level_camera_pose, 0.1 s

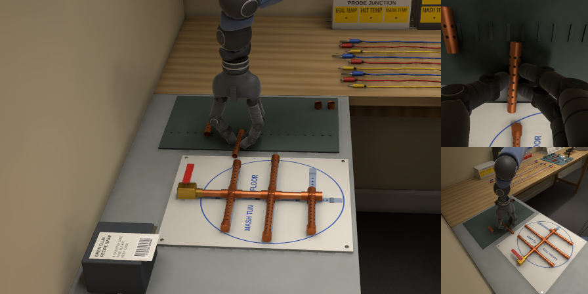R 0 884 1500, 0 100 1, 99 0 -17, 10, tips 0 -17 176, 15 15 178, -15 15 178. Base. Camera 913, -3 52 85, 100 5 0
R500721625500600501599500483010t500500500i500500500m500500500 B500500500

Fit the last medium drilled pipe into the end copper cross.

R500721625500600501593500462008t500501500i500498500m500499500
